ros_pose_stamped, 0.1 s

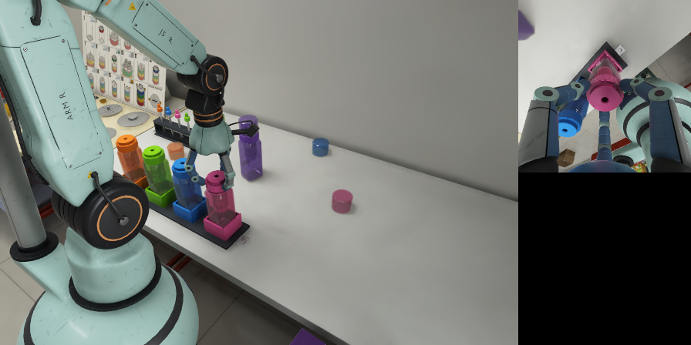R 235 -18 166, 0 1 -100, -97 -25 -1, 50, tips 0 -32 146, 29 16 146, -29 17 146. Base. Camera -244 -507 671, 64 49 -59, 58 -81 -5
pose: {position: {x: 0.2350, y: -0.0179, z: 0.1659}, orientation: {x: -0.789, y: 0.614, z: 0.001, w: 0.004}}
gripper: {position: 0.0498}
thumb: {thumb_x: 0.0000, thumb_y: -0.0320, thumb_z: 0.1460}
index: {index_x: 0.0287, index_y: 0.0165, index_z: 0.1461}
middle: {middle_x: -0.0291, middle_y: 0.0165, middle_z: 0.1461}
base: {forward: 0.0000, left: 0.0000, turn_left: 0.000}

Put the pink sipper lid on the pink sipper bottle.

pose: {position: {x: 0.2350, y: -0.0179, z: 0.1649}, orientation: {x: -0.756, y: 0.654, z: 0.000, w: 0.004}}
gripper: {position: 0.0347}
thumb: {thumb_x: 0.0000, thumb_y: -0.0206, thumb_z: 0.1425}
index: {index_x: 0.0124, index_y: 0.0090, index_z: 0.1404}
middle: {middle_x: -0.0132, middle_y: 0.0084, middle_z: 0.1410}
